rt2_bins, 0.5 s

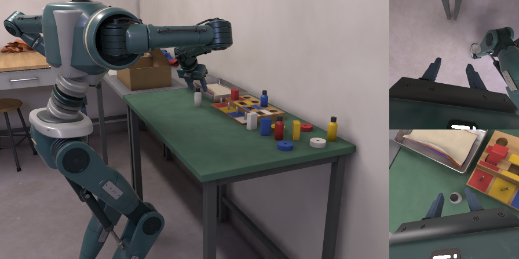R 498 30 864, 49 29 -82, 49 -87 -1, 51. L 128 396 702, 8 -3 -100, -31 -95 1, 60. Base. Camera -447 -1420 1305, 51 79 -34, 84 -54 -1

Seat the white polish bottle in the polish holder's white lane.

0 127 129 102 128 128 129 146 128 128 128 128 128 128 115 128 128 128
